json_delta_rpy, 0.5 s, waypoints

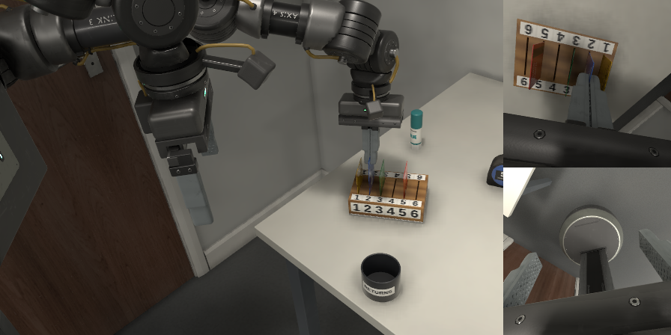R 452 -69 390, 0 0 -100, 0 -100 0, 110. L 694 264 118, -6 -17 -98, -94 35 0, 0. Camera 561 -513 743, -10 78 -62, 99 -1 -17

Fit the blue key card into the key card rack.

{"right": {"position": {"x": 0.0, "y": -0.2, "z": 0.0}}, "left": {"position": {"x": -0.4, "y": 0.1, "z": -30.2}}}
